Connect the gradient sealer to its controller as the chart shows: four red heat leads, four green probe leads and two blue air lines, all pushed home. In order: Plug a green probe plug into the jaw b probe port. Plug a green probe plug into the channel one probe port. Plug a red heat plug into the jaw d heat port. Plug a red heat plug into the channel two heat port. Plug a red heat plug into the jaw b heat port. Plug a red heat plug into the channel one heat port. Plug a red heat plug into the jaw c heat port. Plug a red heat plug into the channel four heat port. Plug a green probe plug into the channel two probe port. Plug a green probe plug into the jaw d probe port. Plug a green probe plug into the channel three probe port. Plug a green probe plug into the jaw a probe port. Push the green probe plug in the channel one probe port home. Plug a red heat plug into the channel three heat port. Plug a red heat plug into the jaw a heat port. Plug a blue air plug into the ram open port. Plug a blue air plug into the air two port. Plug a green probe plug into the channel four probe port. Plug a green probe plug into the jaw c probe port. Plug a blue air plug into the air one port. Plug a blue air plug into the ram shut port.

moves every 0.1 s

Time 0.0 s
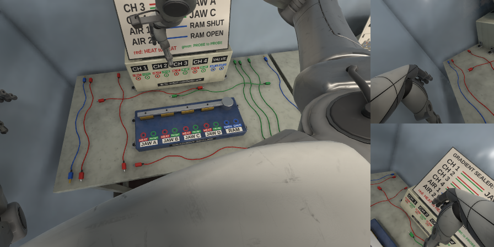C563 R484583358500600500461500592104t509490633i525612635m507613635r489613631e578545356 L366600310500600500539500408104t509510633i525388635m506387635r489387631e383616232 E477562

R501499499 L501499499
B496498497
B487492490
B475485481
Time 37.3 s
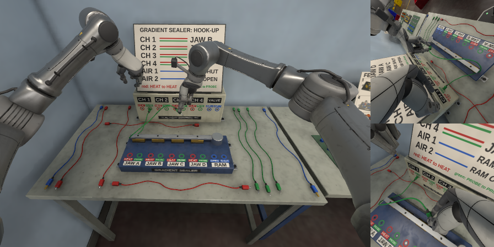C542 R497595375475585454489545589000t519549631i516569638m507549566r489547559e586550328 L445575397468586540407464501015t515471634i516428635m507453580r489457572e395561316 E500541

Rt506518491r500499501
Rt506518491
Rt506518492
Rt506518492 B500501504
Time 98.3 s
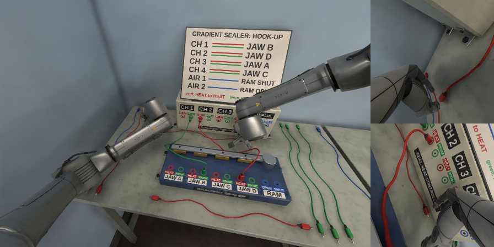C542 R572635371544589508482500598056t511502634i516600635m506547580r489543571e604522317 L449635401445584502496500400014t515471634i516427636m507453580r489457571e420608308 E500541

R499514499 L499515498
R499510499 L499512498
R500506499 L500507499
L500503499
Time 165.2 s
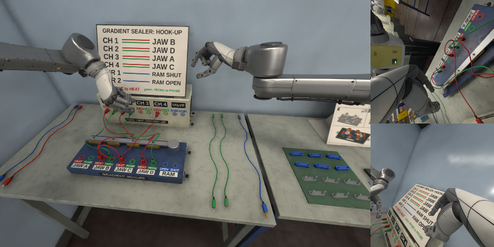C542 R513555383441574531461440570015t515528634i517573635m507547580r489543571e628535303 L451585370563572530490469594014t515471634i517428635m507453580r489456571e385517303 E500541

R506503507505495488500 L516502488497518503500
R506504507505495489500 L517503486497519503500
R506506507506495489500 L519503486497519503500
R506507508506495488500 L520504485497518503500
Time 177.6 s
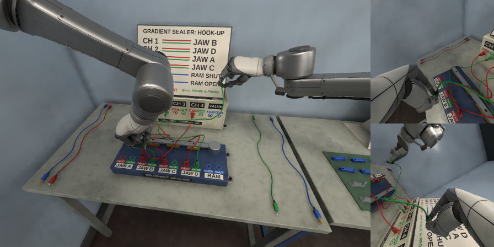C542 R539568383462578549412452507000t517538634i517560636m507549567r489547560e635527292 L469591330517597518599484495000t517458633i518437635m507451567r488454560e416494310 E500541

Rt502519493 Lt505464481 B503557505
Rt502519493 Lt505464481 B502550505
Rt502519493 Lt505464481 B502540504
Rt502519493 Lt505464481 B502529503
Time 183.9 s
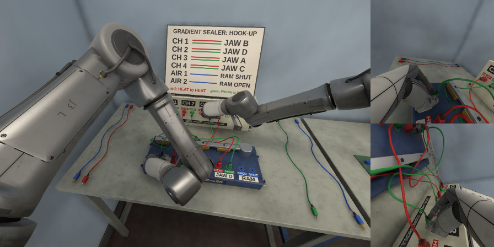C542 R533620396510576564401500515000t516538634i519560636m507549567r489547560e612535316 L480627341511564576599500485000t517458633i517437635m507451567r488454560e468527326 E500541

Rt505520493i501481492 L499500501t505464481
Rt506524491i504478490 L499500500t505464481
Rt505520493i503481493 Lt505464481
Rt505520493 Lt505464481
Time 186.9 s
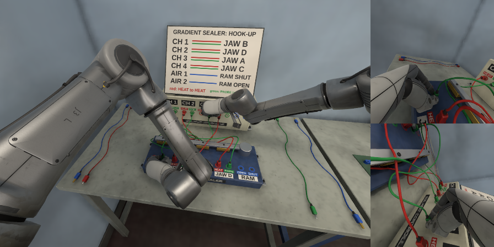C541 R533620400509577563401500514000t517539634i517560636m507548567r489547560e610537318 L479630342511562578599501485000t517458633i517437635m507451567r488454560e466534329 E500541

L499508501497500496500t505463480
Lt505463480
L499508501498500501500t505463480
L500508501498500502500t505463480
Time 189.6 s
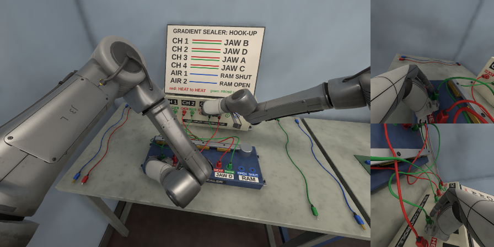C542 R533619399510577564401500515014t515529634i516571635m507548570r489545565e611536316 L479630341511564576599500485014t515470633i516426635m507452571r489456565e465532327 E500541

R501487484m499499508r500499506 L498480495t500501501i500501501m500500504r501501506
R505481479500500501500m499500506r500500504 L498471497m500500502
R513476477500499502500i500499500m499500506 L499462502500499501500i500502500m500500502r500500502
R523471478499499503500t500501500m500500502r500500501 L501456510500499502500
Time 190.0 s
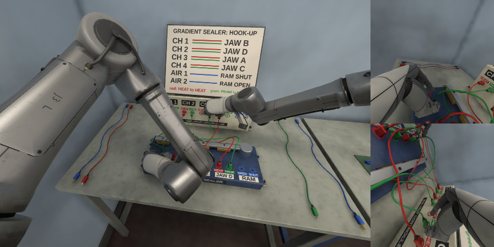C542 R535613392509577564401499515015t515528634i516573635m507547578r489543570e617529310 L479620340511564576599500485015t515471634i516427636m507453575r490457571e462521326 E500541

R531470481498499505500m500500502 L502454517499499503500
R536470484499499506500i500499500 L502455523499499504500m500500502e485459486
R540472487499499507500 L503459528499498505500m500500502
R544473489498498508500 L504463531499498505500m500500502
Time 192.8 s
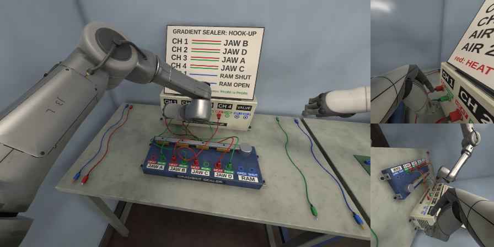C542 R610579349509577563401500515014t515529634i516573635m507547580r489543571e652523235 L488615397495578563597517486014t515471634i516428635m507453580r490457571e460527328 E500541

hold
hold
L499502503t501498500i500502500
L499504506i500501500
R499499499 L500505507t501488497i501511497m500500499r500500499
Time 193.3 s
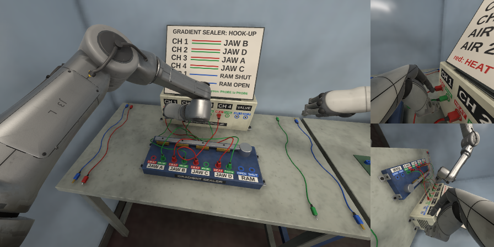C542 R609579349510577563401500515014t515529634i516573635m507547580r489543571e652523235 L488616398495578563597517486012t515469634i517429635m507453580r490457571e461528328 E500541

L500505507t500499500i500501500m500500501r500500501
L499505507t500497499i500503499r500500501
L499505507500501500500t501487496i502512496m500500498r500499498
L499505507t500502500i500498500m499500500r499500500
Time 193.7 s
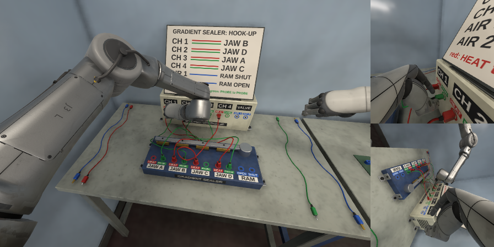C542 R609579349510577563401500515014t515529634i516573635m507547580r489543571e652523235 L488619402495578563597517486001t517462633i517436633m507453580r490457571e462532328 E500541

L499505507500500500500t500495499i501504499m500500499r500500499
L499503505t499497500i500502500m500500497r500500497
Lt500494499i500505499
Lt500493498i500506499m500500496r500500497
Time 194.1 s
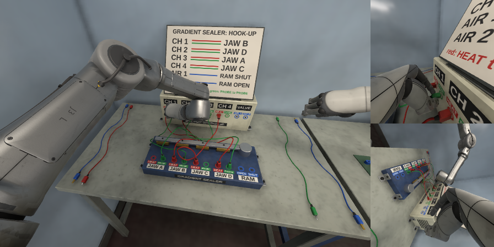C542 R609579349509577563401500515014t515529634i516573635m507547580r489543571e652523235 L488621404495578562597518486001t517462633i517437634m507453577r489456568e463534329 E500541

Lt500491497i501508498m500500497r500500497
Lt500490497i501509498m500500497
Lt501489497i502510497m500500497r500499497
Lt501487496i502512496
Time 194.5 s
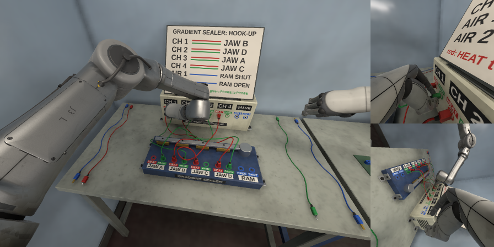C542 R609579349509577563401500515014t515529634i516573635m507547580r489543571e652523235 L488621404495578563597518486000t517461633i517437634m507453573r489456564e463534329 E500541

Lt501486495i502513495m500499498r500499499
Lt501484495i502515495
Lt501484494i503516494
Lt501483494i503517494m500500501
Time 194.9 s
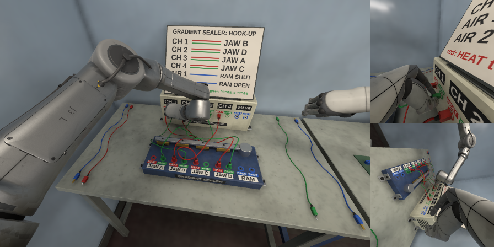C542 R609579349509577563401500515014t515529634i516573635m507547580r489543571e652523235 L488621404495578563597518486000t517461633i517438634m507452571r489455563e463534329 E500541

Lt501481493i503519492
Lt501480493i503520492
Lt501479492i504521491
Lt501478491
Lt501477491i504523490m500500499
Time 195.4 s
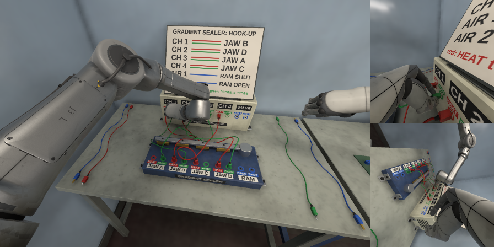C542 R609579349509577563401500515014t515529634i516573635m507547580r489543571e652523235 L488621404495578563597518486000t517460633i518438635m507452572r489455563e463534329 E500541

L499500502t502476490i504524489
L500499504t502476490i503525488
L500499506498500500500t502475489i503526487r500499499
L500500507497500500500t502474488i505527487
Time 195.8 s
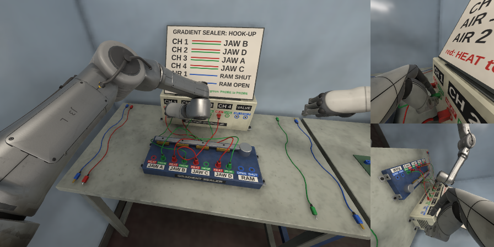C542 R609579349509577563401500515014t515529634i516573635m507547580r489543571e652523236 L488620405495579561597517486000t517460633i517438634m507452571r489454563e463535329 E500541

L500500507500499500500t502473488m500500499
L500501508503498499500t503472487i506529485
L500501509504500499500t503471486
L499501510504503499500t504470486i506530485r500500499
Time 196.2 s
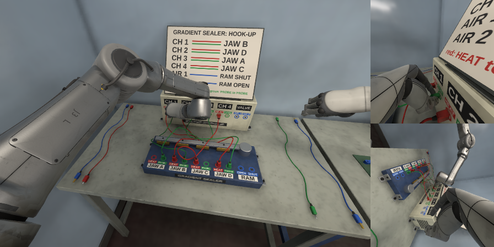C541 R610579350510577563401500515014t515529634i516573635m507547580r489543571e653523237 L489621407495578563598517487000t517459633i517438634m507452570r489454563e464536330 E500541

L499500510501504500500t503469485i506531484m500500499
L499500509498503501500t504468484
L499500508499501500500t504467484i507532483
L499500508501499499500t504466483i507533482m500500499r500500499
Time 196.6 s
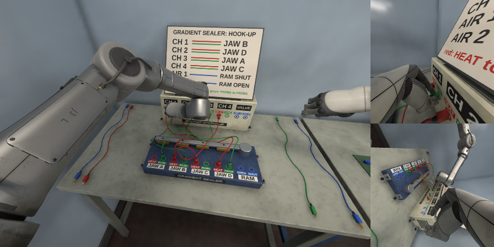C542 R610579350510577563401500515014t515529634i516573635m507547580r489543571e653523237 L489621407496578562597517484000t517459633i517438634m507452569r489454562e463536330 E500541

Lt504465482i507534481
L500500508501499500500t504464481i507535480r500499499
Lt504464481m500499499
Lt504464481
L499500507t504465481
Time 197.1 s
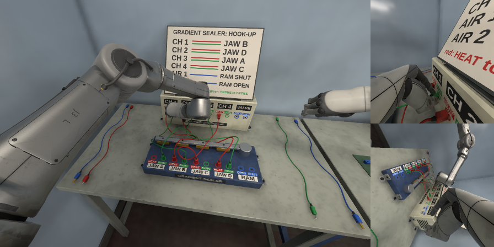C542 R610579350510577563401500515014t515529634i516573635m507547580r489543571e653523237 L489621407495578562597518486000t517459633i517438634m507451568r489453560e464536330 E500541

L498500503t504465481
L498500499t504465481
L498500498t504464481
L498500498t504465481
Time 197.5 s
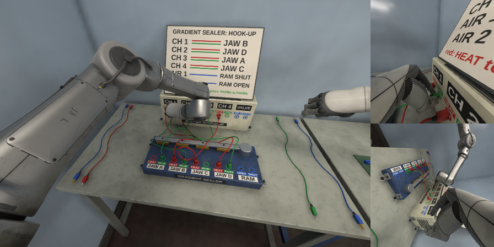C542 R610579349509577563401500515014t515529634i516573635m507547580r489543571e652523236 L489621405495578563597518486000t517459633i518438634m507451568r489453560e463535329 E500541

Lt504465481
Lt504465481
Lt505465481
Lt505465481
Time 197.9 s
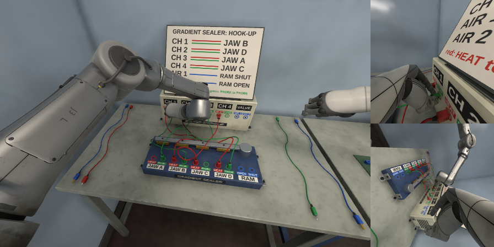C542 R609579349509577563401500515014t515529634i516573635m507547580r489543571e652523235 L488621405495578563597518486000t517459633i518438634m507451568r489453560e463535329 E500541

Lt503472487i505527486
L499500500t501490497i501510497
L499500502t500501500i500499500
hold
hold
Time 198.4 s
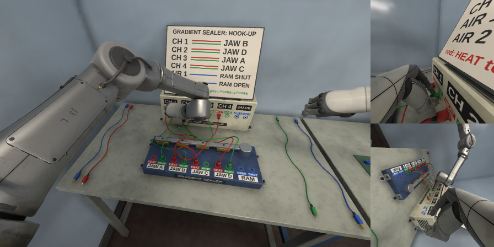C542 R609579349509577563401500515014t515529634i516573635m507547580r489543571e652523235 L488621406495578563597517486002t517461633i517436635m507451568r489453560e463535329 E500541

Lt500500499i500499500
L499499500t500502500i500498500
Lt499508500i500492500m500501503r500501503
L499498498t498510501i499492500m500501504r500501506
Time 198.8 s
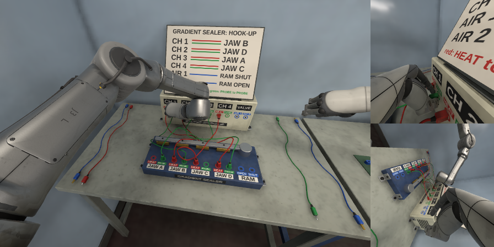C542 R609579349509577563401500515014t515529634i516573635m507547580r489543571e652523235 L488621406495578563597518486006t516464633i518433635m507451569r489453561e463535328 E500541

R498498498 L498495494t499507501i499495501m499501508r500501506
R497499498 L497491491m499501508r500501506
R493499497 L494485488m500502505r500502505
R487500496499499501500 L490478487500501500500m500501503
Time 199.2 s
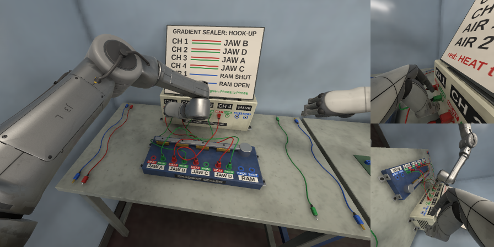C542 R608579349510577563401500515014t515529634i516573635m507547580r489543571e652523235 L487617403495578563597518486015t515471634i517427636m507453578r489455569e461531328 E500541

R480500494498499502500 L486473490500501500500m500500502r500501502
R474501493497499502500 L482469494501501500500
R467503491496498502500 L477466498501501500500m500499502
R463503490495497503500 L474465502501501500500e480472493
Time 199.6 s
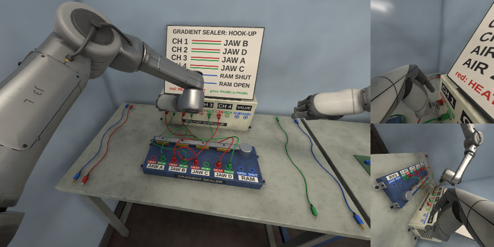C542 R600580346507579561401498513014t515529634i516573635m507547580r489543571e652522238 L482606400497577564597518484014t515471634i517428636m507454579r489456571e452518326 E500541

R460503489495497504500 L472464505502501501500
R458504489494497504500 L472465507502502501500
R458504489493496504500 L473468509502502501500
R457504489493496505500 L473471510503502500500
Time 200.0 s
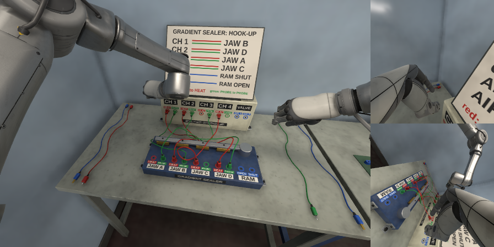C542 R580583341499585552401493508014t515529634i516573635m507547580r489543571e652521246 L469590404498575566596519481015t515471634i517428636m507453580r489456571e443507322 E500541

R457504489493496505500 L473473511503502500500
R457505489493496505500 L474474511503503501500
R457505490492496506500 L474477511503503501500
R458505490491495506500 L475480511503503501500
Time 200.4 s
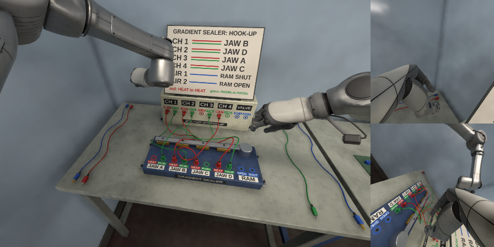C542 R561586337489590542401486504014t515529634i516573635m507547580r489543571e649520258 L458579409500572569595521478015t515471634i517428636m507453580r489456571e433501318 E500541

R458506490491495506500e488499536 L475483511503503501500
R457506490490495507500 L476486511504503501500
R455506490489494508500 L476491510505504500500
R456507491489494508500 L477494510505504501500
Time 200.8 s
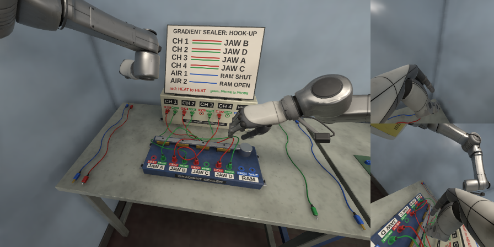C542 R542589332477594526403477499014t515529634i516573635m507547580r489543571e644521274 L448573415503568573594523474015t515471634i517428636m507453580r489456571e425498316 E500541

R472504494493496506500 L485497506503503501500
R490501497
R500499498500500501500
hold
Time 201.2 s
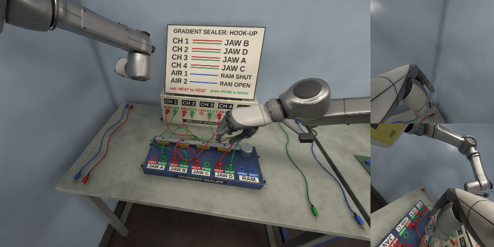C542 R535590330472594519404472497014t515529634i516573635m507547580r489543571e642523280 L445572416504567575593525472015t515471634i517428636m507453580r489456571e423498315 E500541

hold
hold
R498500500 L497500500
hold
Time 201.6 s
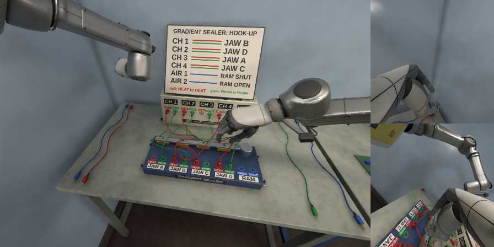C542 R535590331472594519404472497014t515529634i516573635m507547580r489543571e642524280 L445572417504567575593525473015t515471634i517428636m507453580r489456571e423499315 E500541

hold
L499499498
hold
hold
B501504499
